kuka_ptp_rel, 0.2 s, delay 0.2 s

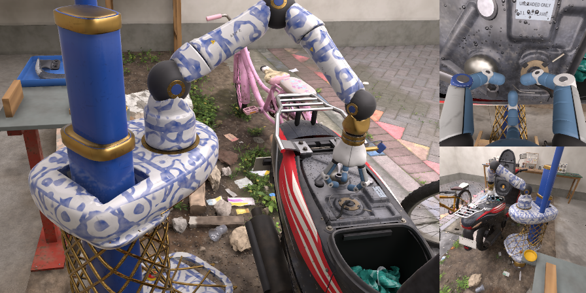R joints 24 56 -48 99 56 53 58, 329 -406 30, 5 3 -100, -92 -39 -6, 29, tips 0 -23 133, 19 11 132, -19 11 133. Torso joints 480. Base. Camera -671 -775 705, 68 55 -49, 64 -76 3

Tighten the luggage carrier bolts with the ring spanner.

PTP_REL {A1 -0.52, A2 -0.07, A3 -0.26, A4 0.43, A5 0.06, A6 -0.21, A7 0.86}
GRIP(13.8)
